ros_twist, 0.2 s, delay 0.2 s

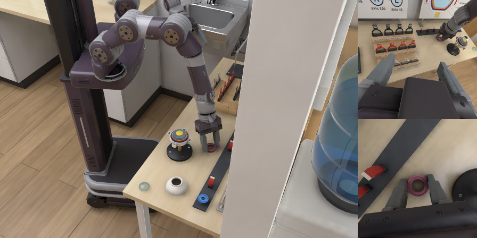R 477 -342 18, 17 -29 -94, -86 -50 0, 44. L 383 52 243, 53 -65 -54, -73 -68 11, 94. Base. Camera 455 -1317 1062, -8 73 -68, 99 10 -1

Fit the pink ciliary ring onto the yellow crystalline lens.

right_twist: {linear: {x: 0.001, y: 0.002, z: 0.044}, angular: {x: 0.00, y: 0.00, z: 0.00}}
right_gripper: {position: 0.040}
left_twist: {linear: {x: 0.000, y: 0.000, z: 0.000}, angular: {x: 0.00, y: 0.00, z: 0.00}}
left_gripper: {position: 0.094}
cmd_vel: {linear: {x: 0.000, y: 0.000}, angular: {z: 0.00}}
